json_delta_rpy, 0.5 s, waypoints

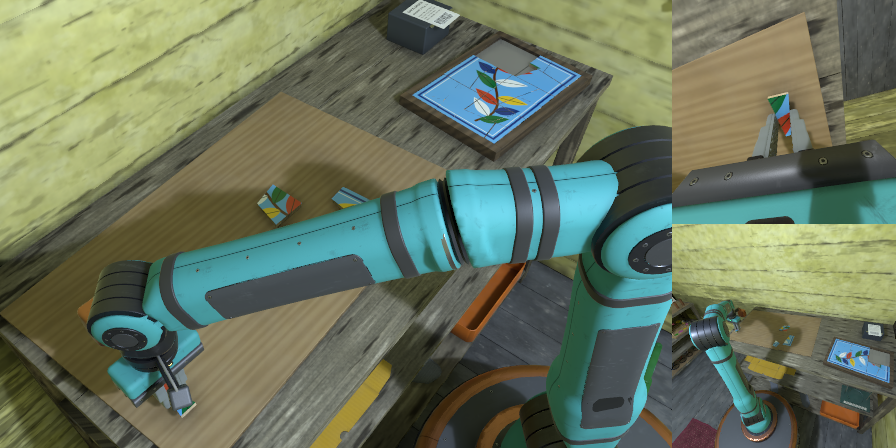R 484 461 45, 0 -1 -100, -7 100 -1, 18. Camera 51 563 856, 47 -46 -76, -70 -72 0

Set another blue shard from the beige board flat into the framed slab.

{"arm": {"position": {"x": 21.3, "y": -183.4, "z": 35.2}, "rotation": {"roll": 0.4, "pitch": -0.1, "yaw": 14.0}, "grip": 0.12}}
